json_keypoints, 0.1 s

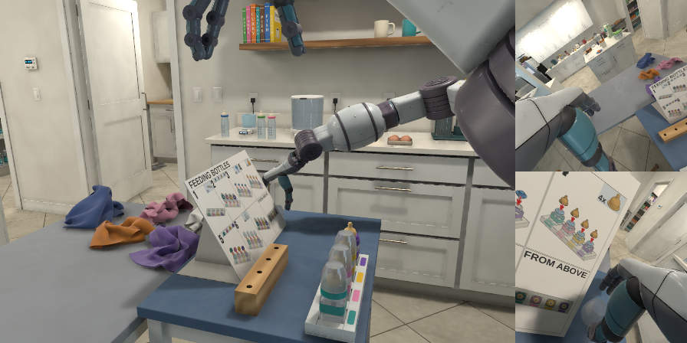R 869 -539 62, 0 0 -100, 95 -31 0, 73, tips 22 11 153, 30 105 155, 6 105 154. L 715 213 568, 0 0 -100, -100 0 0, 119, tips 22 14 152, 30 -130 154, 6 -130 154. Base. Camera 529 785 535, 29 -93 -25, -96 -29 -2
{"right": {"points": [868.8, -538.7, 181.7, 824.3, -524.3, 61.8, 913.0, -553.4, 61.7], "thumb": [21.8, 11.0, 153.0], "index": [29.5, 104.6, 154.5], "middle": [5.8, 104.9, 154.3]}, "left": {"points": [715.3, 213.1, 688.1, 645.7, 213.0, 568.1, 784.7, 213.1, 568.0], "thumb": [21.6, 13.5, 151.9], "index": [29.9, -129.7, 153.6], "middle": [5.8, -130.2, 154.5]}, "base": [0.0, 0.0, 0.000]}

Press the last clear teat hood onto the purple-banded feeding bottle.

{"right": {"points": [870.2, -538.1, 158.7, 830.4, -525.3, 38.8, 909.5, -551.2, 38.7], "thumb": [21.7, 16.5, 153.0], "index": [29.5, 100.0, 154.5], "middle": [5.8, 100.3, 154.3]}, "left": {"points": [715.5, 213.0, 687.8, 645.9, 212.9, 567.9, 784.9, 213.0, 567.8]}, "base": [0.1, 0.0, 0.000]}
